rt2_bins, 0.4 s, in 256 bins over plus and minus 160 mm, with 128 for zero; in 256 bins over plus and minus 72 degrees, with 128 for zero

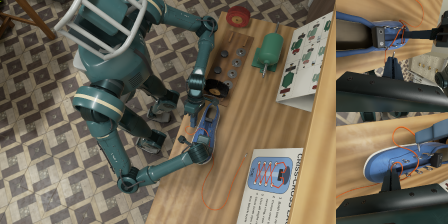R 434 -175 85, 1 35 -94, 0 94 35, 2. L 367 -98 105, 11 -60 -79, -22 -79 57, 3. Base. Camera 471 -415 1252, -19 28 -94, 94 32 -10

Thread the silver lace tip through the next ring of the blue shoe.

0 128 128 131 128 128 128 254 128 128 128 128 128 128 255 128 128 128
